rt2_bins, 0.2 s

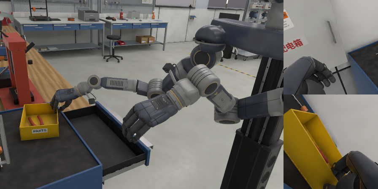R 557 -665 154, 31 -38 -87, 94 -4 34, 0, tips 16 39 124, 23 52 125, 4 52 124, -13 50 123, -28 51 109. L 513 -74 366, 24 -34 -91, -97 -3 -24, 24, tips 15 -28 124, 21 -67 126, 4 -67 125, -12 -68 122, -27 -69 109. Camera 837 382 729, -55 -73 -41, -82 57 8

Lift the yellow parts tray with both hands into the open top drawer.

0 130 144 128 130 130 139 255 128 128 128 128 128 128 128 128 128 129 127 127 129 128 128 130 121 122 141 118 112 192 128 131 129 128 128 128 128 128 128 128 128 128 128 128 128
